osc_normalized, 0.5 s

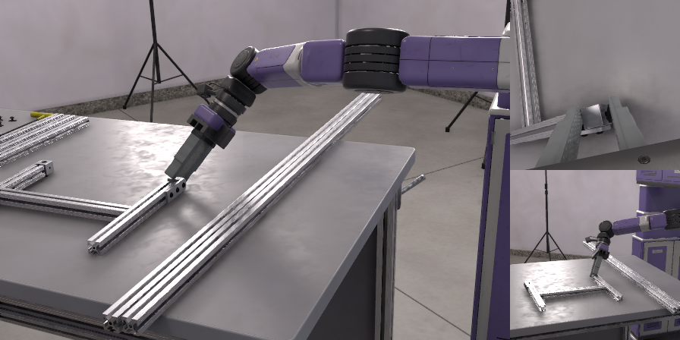R 339 -789 31, 53 -45 -72, -82 -4 -58, 34. Camera 1410 -116 514, -85 -40 -36, -41 91 -4

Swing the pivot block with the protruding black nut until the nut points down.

[-0.039, -0.002, 0.046, 0.010, -0.145, -0.011, 0.12]
